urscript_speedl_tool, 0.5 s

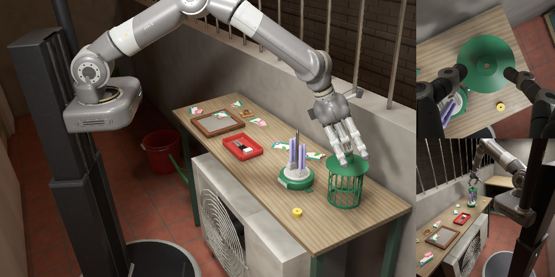R 363 662 1058, 38 92 -5, -5 -3 -100, 55, tips 0 -40 176, 30 124 157, 0 38 178, -30 124 157. Base. Camera 883, -5 50 87, 100 10 0

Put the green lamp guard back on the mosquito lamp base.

speedl(in_tool([-0.002, 0.009, 0.040, -0.06, 0.07, 0.25]), a=5)
rq_move(161)
set_thumb([0.000, 0.000, 0.000])
set_index([0.000, 0.000, 0.000])
set_middle([0.000, 0.000, 0.000])
set_ring([0.000, 0.000, 0.000])
set_base([0.000, 0.000, 0.000])
